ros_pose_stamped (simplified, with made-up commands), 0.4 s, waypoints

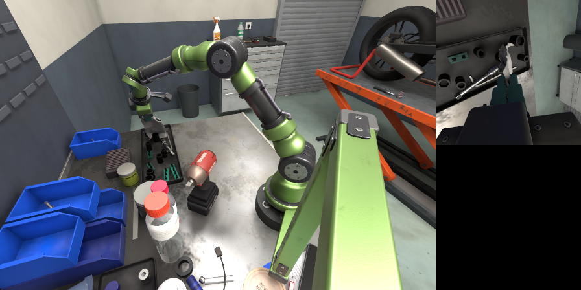R 578 -52 1072, 36 -35 -86, 62 -61 50, 7. Camera 19 423 1459, 36 -70 -62, -89 -45 0
pose: {position: {x: 0.5781, y: -0.0521, z: 1.0718}, orientation: {x: 0.891, y: 0.372, z: 0.100, w: 0.240}}
gripper: {position: 0.0067}

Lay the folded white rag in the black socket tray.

pose: {position: {x: 0.5338, y: -0.0031, z: 1.0129}, orientation: {x: 0.892, y: 0.372, z: 0.099, w: 0.239}}
gripper: {position: 0.0071}
